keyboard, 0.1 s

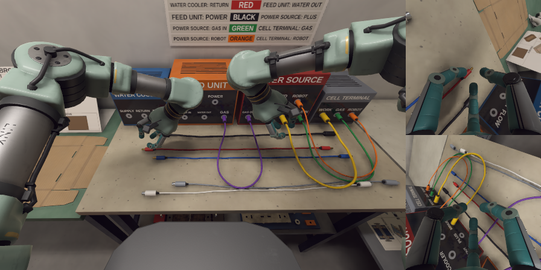R 251 358 389, 65 76 0, -76 65 -1, 28, tips 0 -22 147, 19 11 147, -19 11 147. L -191 430 413, -65 76 2, -76 -65 2, 29, tips 0 23 147, 20 -11 147, -19 -11 147. Base. Head 0 45. Camera 528, 0 71 71, 100 0 0

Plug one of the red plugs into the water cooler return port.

L> a1 f5
